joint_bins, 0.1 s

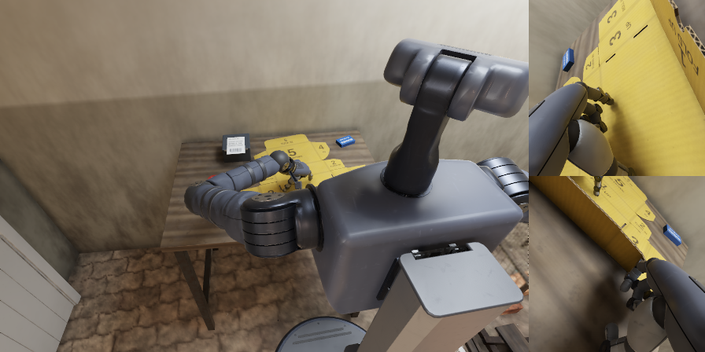R joints 9 59 -51 130 7 -56 57, 385 -199 9, 8 2 -100, 96 26 8, 29, tips 16 17 107, 16 77 108, 6 44 74, -10 40 66, -22 39 60. L joints 56 31 -80 90 56 -42 -13, 551 41 12, 22 7 -97, -35 94 -2, 73, tips 13 14 122, 15 -105 124, 6 -44 74, -10 -40 66, -22 -39 60. Torso joints 771. Base. Camera -278 274 873, 72 -9 -69, -16 -99 -4

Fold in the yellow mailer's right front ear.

135 123 128 121 134 128 122 76 128 128 128 128 128 128 128 128 128 128 128 128 128 128 128 128 128 128 128 128 128 128 154 128 128 128 128 128 128 128 128 128 128 128 128 128 128 128 128 128 128 128
